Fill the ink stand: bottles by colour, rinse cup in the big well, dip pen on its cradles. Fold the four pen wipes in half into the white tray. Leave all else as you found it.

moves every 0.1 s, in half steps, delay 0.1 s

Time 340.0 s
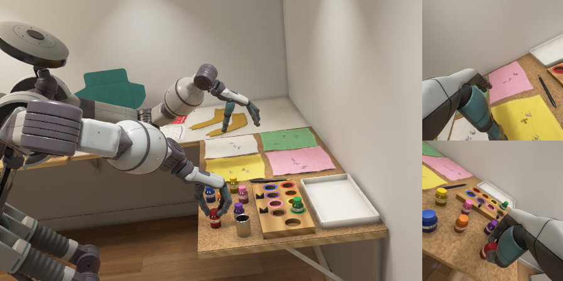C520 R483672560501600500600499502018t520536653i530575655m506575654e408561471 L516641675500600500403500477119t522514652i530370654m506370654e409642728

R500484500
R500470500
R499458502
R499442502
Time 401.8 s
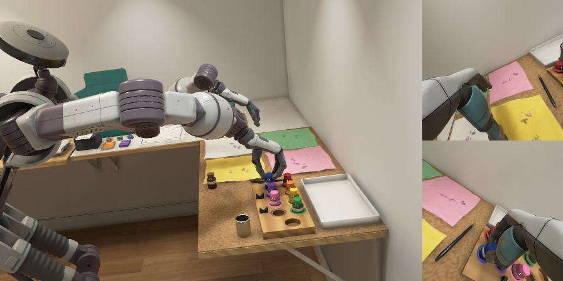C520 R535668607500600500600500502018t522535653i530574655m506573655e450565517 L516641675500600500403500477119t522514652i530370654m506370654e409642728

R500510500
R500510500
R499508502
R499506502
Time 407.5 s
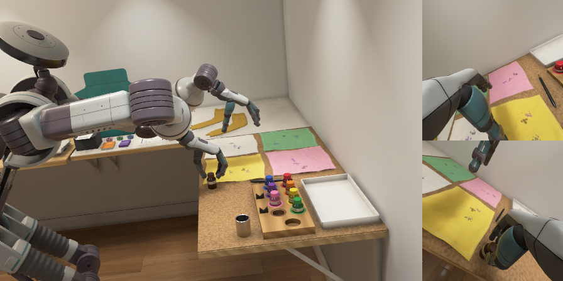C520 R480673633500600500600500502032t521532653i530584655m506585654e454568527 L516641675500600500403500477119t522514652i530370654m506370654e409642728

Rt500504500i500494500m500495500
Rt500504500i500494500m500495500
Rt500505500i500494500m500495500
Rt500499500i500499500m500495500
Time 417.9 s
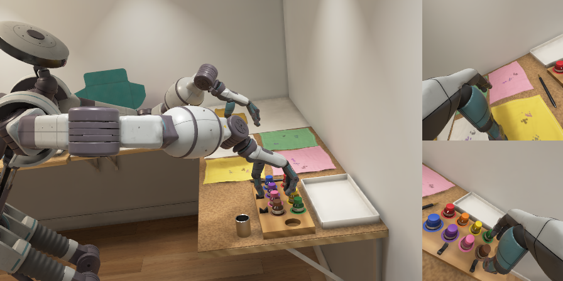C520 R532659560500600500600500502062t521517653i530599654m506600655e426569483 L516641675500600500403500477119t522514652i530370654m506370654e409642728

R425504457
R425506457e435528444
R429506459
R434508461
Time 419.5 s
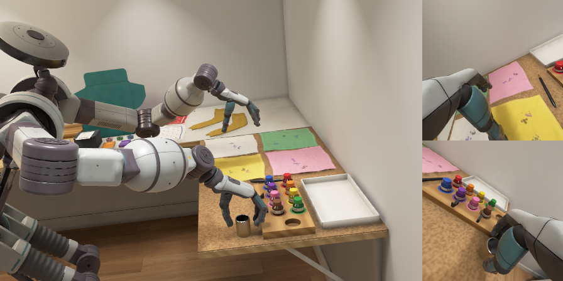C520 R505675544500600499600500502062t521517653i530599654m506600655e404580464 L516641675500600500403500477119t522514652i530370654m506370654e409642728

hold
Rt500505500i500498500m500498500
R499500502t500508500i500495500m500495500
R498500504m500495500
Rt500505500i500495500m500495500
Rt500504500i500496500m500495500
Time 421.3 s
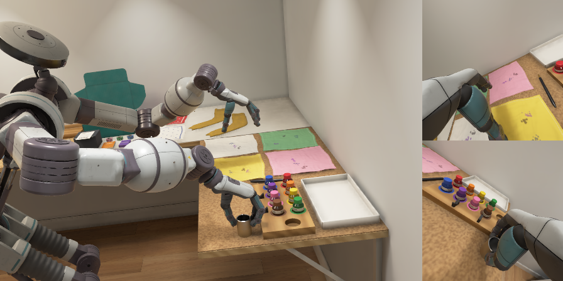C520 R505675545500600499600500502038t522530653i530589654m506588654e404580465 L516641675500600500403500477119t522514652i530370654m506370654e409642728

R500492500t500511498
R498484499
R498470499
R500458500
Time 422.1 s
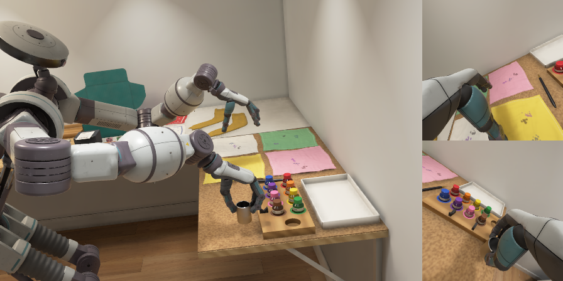C520 R507662545500600500600500502038t522530653i530588654m506588655e401579463 L516641675500600500403500477119t522514652i530370654m506370654e409642728

R588492500
R590498499
R585500497
R579498496
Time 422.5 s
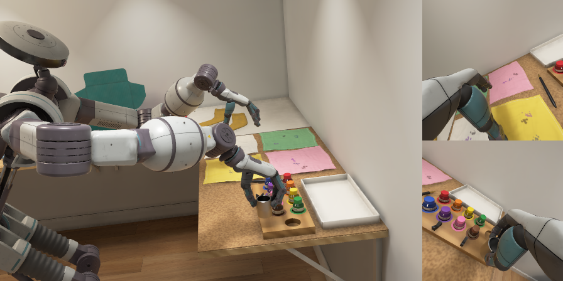C520 R525660544499600499600501502038t522530653i530588654m506588655e412573470 L516641675500600500403500477119t522514652i530370654m506370654e409642728

R571500499e542496534
R564504500
R549514498
R537520497
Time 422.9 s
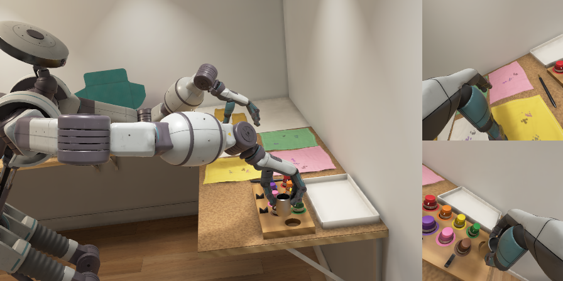C520 R539660544499600500600501502038t522530653i530588654m506588655e421571478 L516641675500600500403500477119t522514652i530370654m506370654e409642728

R521526498
R507526499
R502522501
R500514500
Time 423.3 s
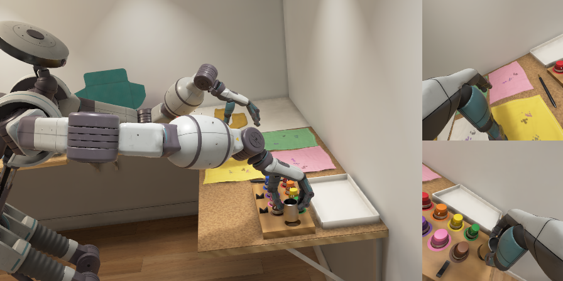C520 R543665544500600499600500502038t522530653i530588654m506588655e426572482 L516641675500600500403500477119t522514652i530370654m506370654e409642728

R500508500
hold
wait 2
R500500500
R502504501
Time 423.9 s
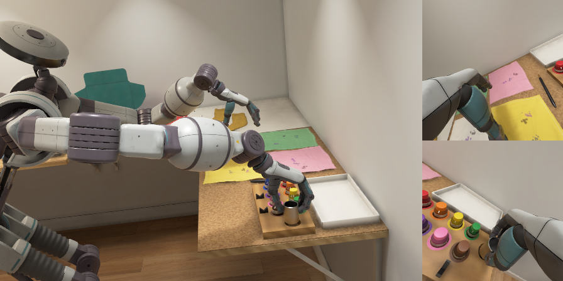C520 R543667544500600499600500502038t522530653i530588654m506588655e426573482 L516641675500600500403500477119t522514652i530370654m506370654e409642728

R504506502
R504510502
R502510501
R500512500
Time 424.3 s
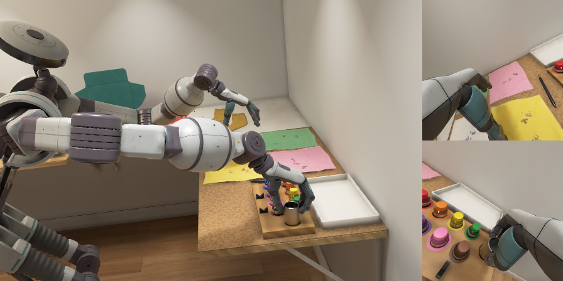C520 R543668544500600499600500502038t522530653i530588654m506588655e427573483 L516641675500600500403500477119t522514652i530370654m506370654e409642728

R500510500
R500510500
R500510500
R500510500
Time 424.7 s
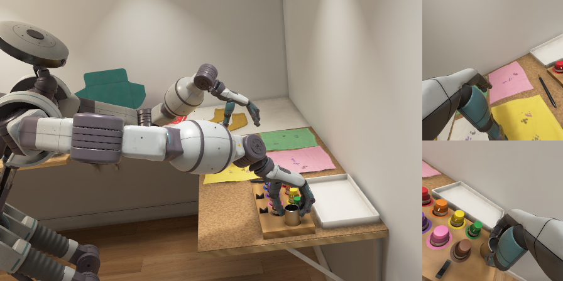C520 R543671544500600499600500502038t522530653i530588654m506588655e427574483 L516641675500600500403500477119t522514652i530370654m506370654e409642728

R500510500
R500510500
R500510500
R500510500
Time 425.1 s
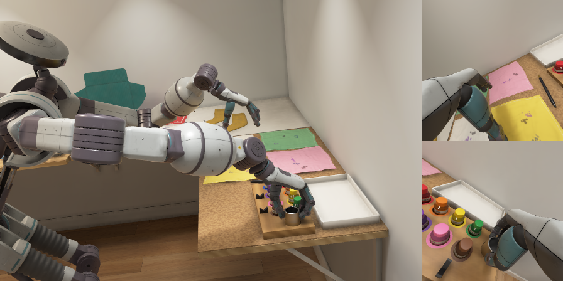C520 R543673544500600499600500502038t522530653i530588654m506588655e428574484 L516641675500600500403500477119t522514652i530370654m506370654e409642728

hold
R500500500
hold
hold
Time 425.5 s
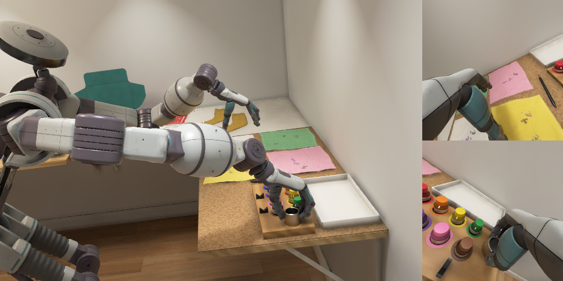C520 R543674544500600499600500502038t522530653i530588654m506588654e428574484 L516641675500600500403500477119t522514652i530370654m506370654e409642728

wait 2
R500500500
Rt500506499i499496499m501497499
Rt500501500i500499500m500499500
Rt500499500i500501500m500501500
hold
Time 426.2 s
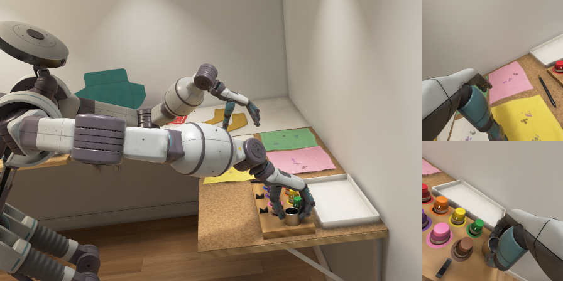C520 R543674544500600499600500502039t521529653i530588654m506588654e428574484 L516641675500600500403500477119t522514652i530370654m506370654e409642728

Rt500499500i500501500m500502500
Ri500501500
Rt500496500i500505500m500505500
Rt500492500i500508500m500507500
Rt500493500i500506500
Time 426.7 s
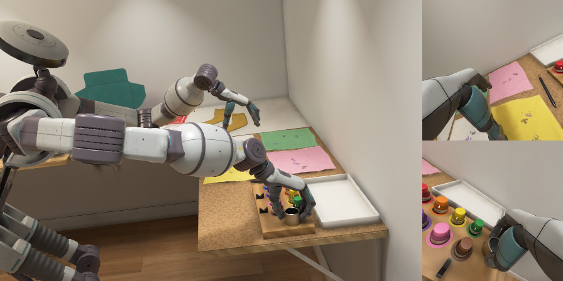C520 R543674544500600499600500502046t521526653i530592654m506592655e428574484 L516641675500600500403500477119t522514652i530370654m506370654e409642728

Ri500502500
hold
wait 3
R500492500
R500484500
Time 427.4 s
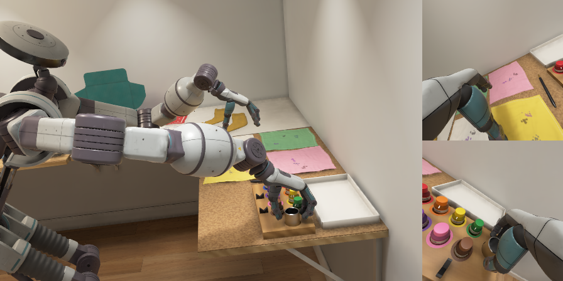C520 R543674544500600499600500502056t521520653i530596654m505597655e428574484 L516641675500600500403500477119t522514652i530370654m506370654e409642728

R500468500
R500456500
R499442506500496500500
R498438514500492500500
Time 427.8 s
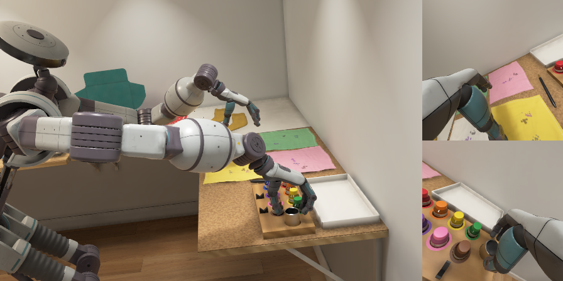C520 R543668544500600499600500502056t521520653i530596654m505597655e427572483 L516641675500600500403500477119t522514652i530370654m506370654e409642728

R497452536500482500500
R497476556500470500500
R496494568500464500500
R497498569500464500500e521504521
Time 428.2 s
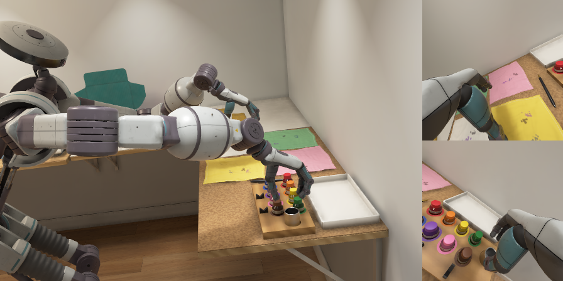C520 R543658551501600499599500514056t521520653i530596654m506597655e426569483 L516641675500600500403500477119t522514652i530370654m506370654e409642728

R497500571500464500500e521508521
R496500568502464501500
R496498568502464501500
R496500568500464500500
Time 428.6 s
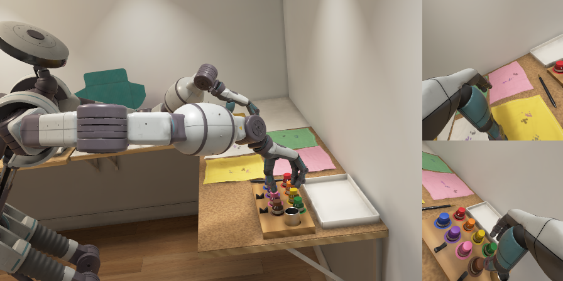C520 R542658565500600499592500539056t521520653i530596654m506597655e431569488 L516641675500600500403500477119t522514652i530370654m506370654e409642728

R497498569500464500500
R496500568502464501500
R496500568502466501500
R496500568500466500500
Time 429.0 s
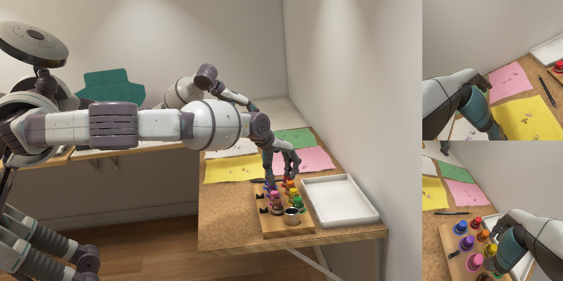C520 R541658580500600499579500562056t521520653i530596654m506597655e436571494 L516641675500600500403500477119t522514652i530370654m506370654e409642728

R496498568500464500500
R496498568502464501500
R496500568502464501500
R497500569501464498500
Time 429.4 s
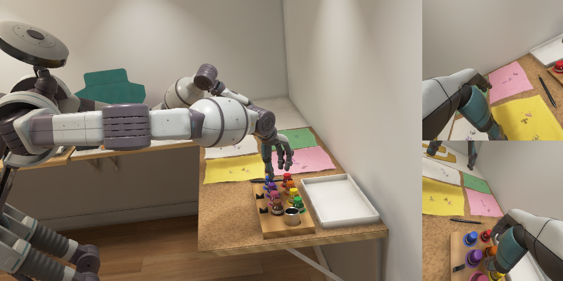C520 R540658594500600499561501580056t521520653i530596654m506597655e442574501 L516641675500600500403500477119t522514652i530370654m506370654e409642728

R496500568501464498500
R495502570500464500500
R495512575500466500500
R494524576500470500500
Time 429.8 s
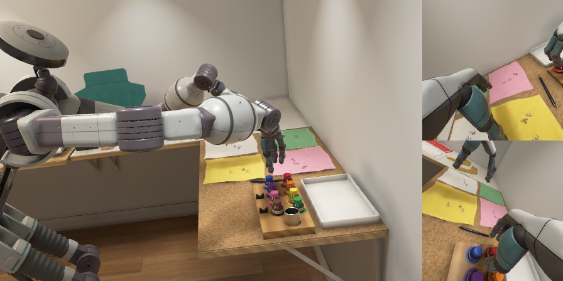C520 R539658608500600500538500593056t521520653i530596654m506597655e448579510 L516641675500600500403500477119t522514652i530370654m506370654e409642728

R494534572500476500500
R495538564500482500500
R494536552500488500500
R495528541500490500500
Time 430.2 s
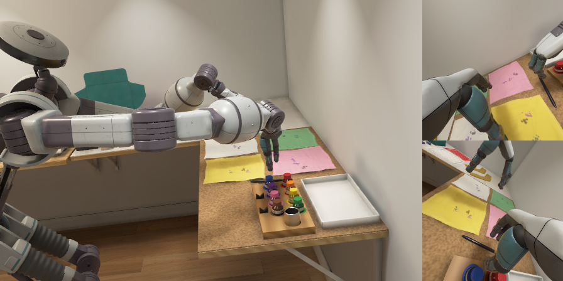C520 R538664623500600500520500598056t521520653i530596654m506597655e454585523 L516641675500600500403500477119t522514652i530370654m506370654e409642728

R498520530
R498514519500496500500
R500506509
hold
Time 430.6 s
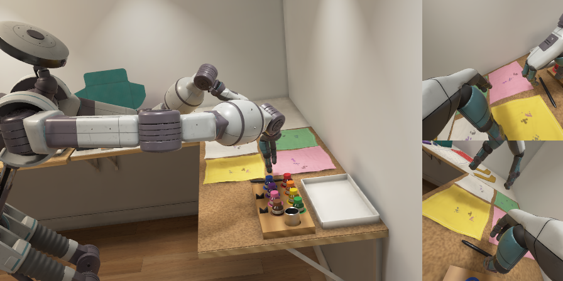C520 R537668629500600500516500599056t521520653i530596654m506597655e457588528 L516641675500600500403500477119t522514652i530370654m506370654e409642728

hold
hold
R500506500t500505500i500497500m500496500
R500510500t500508500i500493500m500493500
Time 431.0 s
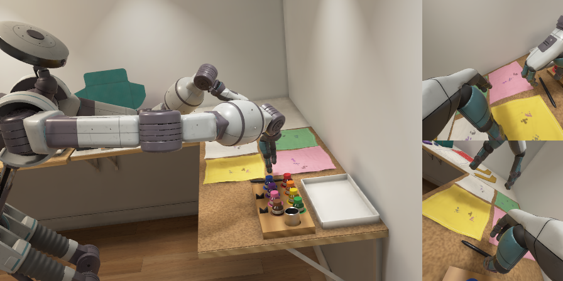C520 R537669630500600500515500599056t521520653i530596655m506597655e457588529 L516641675500600500403500477119t522514652i530370654m506370654e409642728

R498516499t500511500i500490500m500490500
R498518499t500511500i500489500m500489500
R498524499t500501500i500499500m500499500e500522500
R500528500t500505499i500497499m500498499e501526503
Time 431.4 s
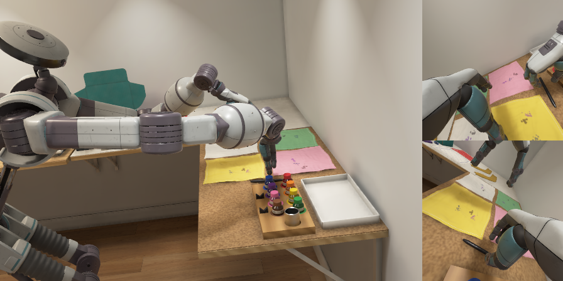C520 R537672630500600500515500599033t522532653i530585655m506585655e457590529 L516641675500600500403500477119t522514652i530370654m506370654e409642728

R500532500t499500500i500498500m500497500e499520502
R499528502t500499500i499500500m500499500
R499524502t500503500i500498500m500498500
R500522500t500501500i500499500m500499500
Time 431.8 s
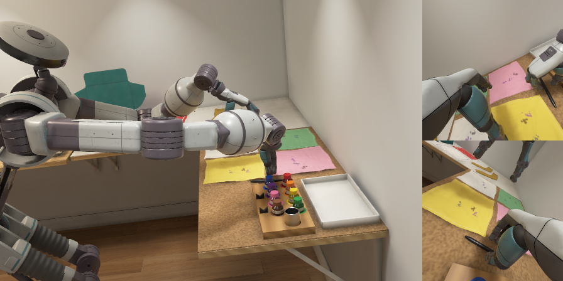C520 R537678630500600500515500599032t521532653i530584654m506584655e457594530 L516641675500600500403500477119t522514652i530370654m506370654e409642728

R500518500t500501500i501500500m500499500
R500512500t500504499i500497499m500498499
Rt500501500i500499500m500499500
R500502500i499500500
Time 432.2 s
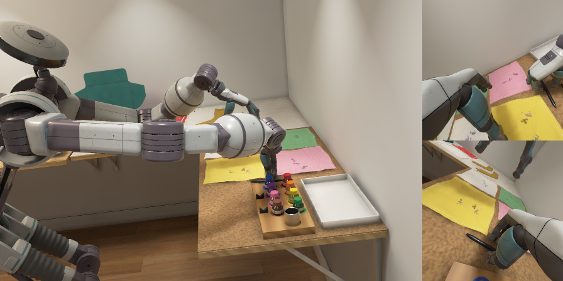C520 R537681630500600500515500599029t521534653i530583654m506583654e457596530 L516641675500600500403500477119t522514652i530370654m506370654e409642728

Rt500503499i500499500m500499500
Rt501509498i500495499m500497499
Rt500499500i500499500m500499500
R500502500t500500501
R500504500t499495502i500502501
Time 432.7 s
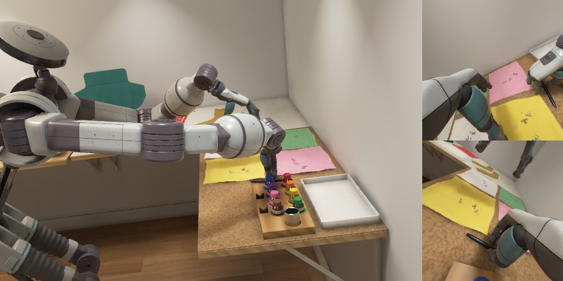C520 R537682630500600500515500599021t522539652i530580654m506581654e457596530 L516641675500600500403500477119t522514652i530370654m506370654e409642728

R500506500
R500506500t500498500
R500506500
R500506500
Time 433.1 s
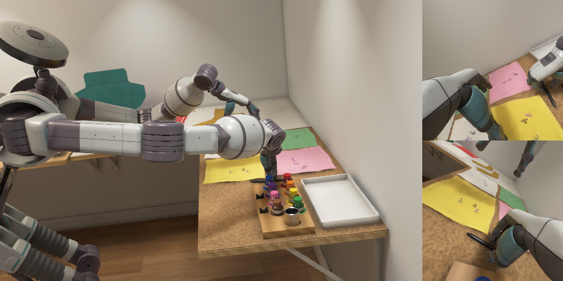C520 R537683630500600500515500599025t521535653i530581654m506581654e457597530 L516641675500600500403500477119t522514652i530370654m506370654e409642728

R500508500
R500508500
R500500500
hold
hold
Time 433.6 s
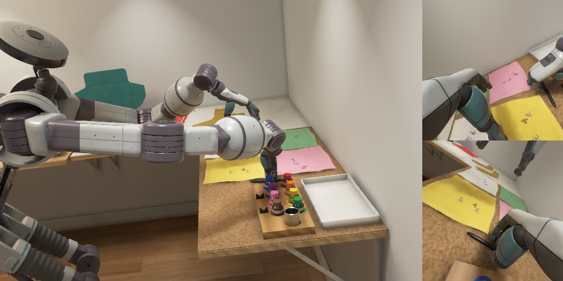C520 R537683630500600500515500599026t521535653i530581654m506581654e457597531 L516641675500600500403500477119t522514652i530370654m506370654e409642728

hold
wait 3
Rt500503500i500496500m500496500
Rt500504500i500495500m500495500
hold
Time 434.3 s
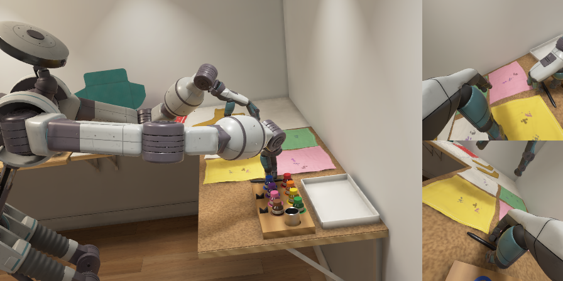C520 R537683630500600500515500599026t521535653i530581654m506581654e457597531 L516641675500600500403500477119t522514652i530370654m506370654e409642728

Rt500504500i500495500m500495500
Rt500504500i500495500m500495500
Ri500495500m500495500
Rt500504500i500495500m500495500
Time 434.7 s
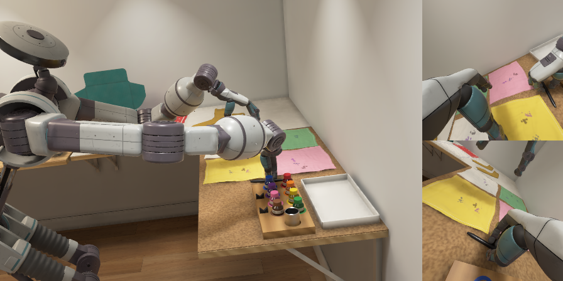C520 R537683630500600500515500599014t522540653i530574655m506574654e457597531 L516641675500600500403500477119t522514652i530370654m506370654e409642728

Rt500504500i500495500m500495500
Rt500504500i500495500m500495500
Rt499500500i500499500m500495500
Rt500504499i500498499m500499499
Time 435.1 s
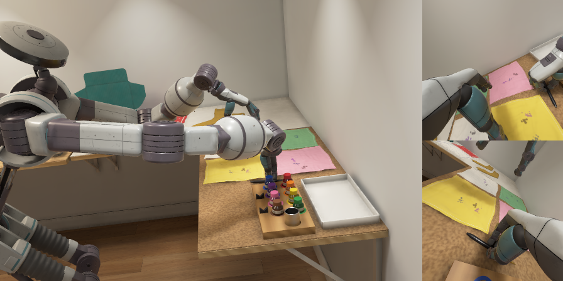C520 R537683630500600500515500599006t522542654i530569655m506569655e457597531 L516641675500600500403500477119t522514652i530370654m506370654e409642728

Rt500507498i500497498
Rt501507498
R500502500t501508498i500496499m500498499
R500502500
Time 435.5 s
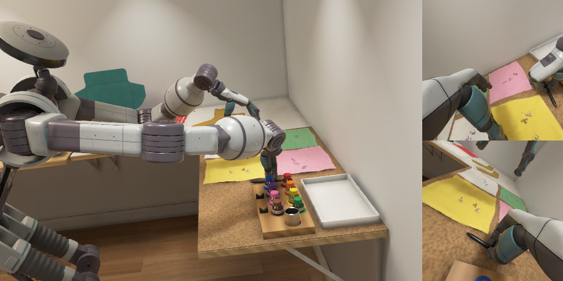C520 R537683630500600500515500599005t522543653i530569654m505569654e457597530 L516641675500600500403500477119t522514652i530370654m506370654e409642728

Ri500495499
Rm501497499
hold
hold
hold
R500502500
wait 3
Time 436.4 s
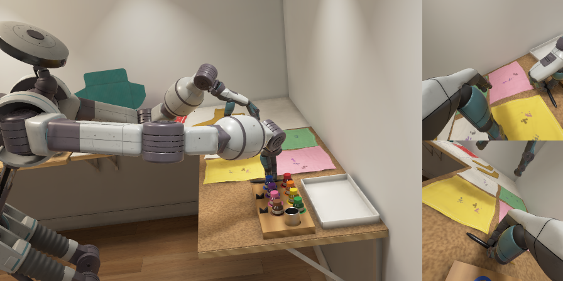C520 R537683630500600500515500599004t522544653i530568655m506568654e457597530 L516641675500600500403500477119t522514652i530370654m506370654e409642728

hold
hold
R500500500
hold
R500502500
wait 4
R500498500
R500496500
R500492500
R500488500
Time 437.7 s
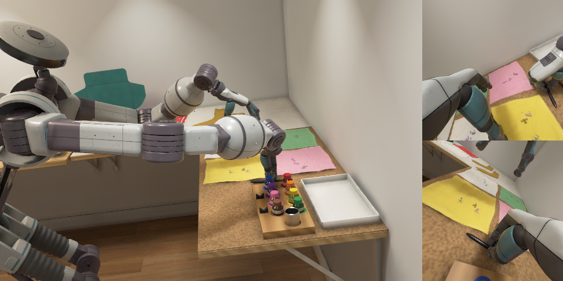C520 R537683630500600500515500599002t522545653i530567655m506567654e457597530 L516641675500600500403500477119t522514652i530370654m506370654e409642728

R500486500
R500484500i499498499
R500482500t500503499
R500482500t499499501i500499501m500499501
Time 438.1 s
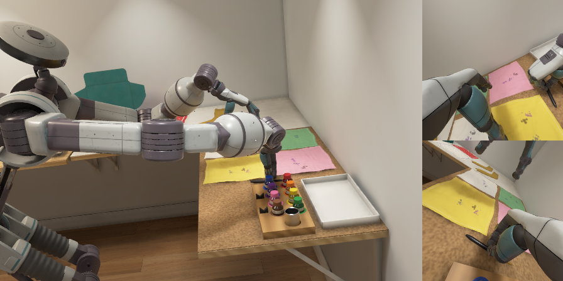C520 R537680630500600500515500599000t522549652i530565654m506565653e457595530 L516641675500600500403500477119t522514652i530370654m506370654e409642728

Rt499501501
R500496500
Rt500504500
R500498500t500502500i500497499m500499500
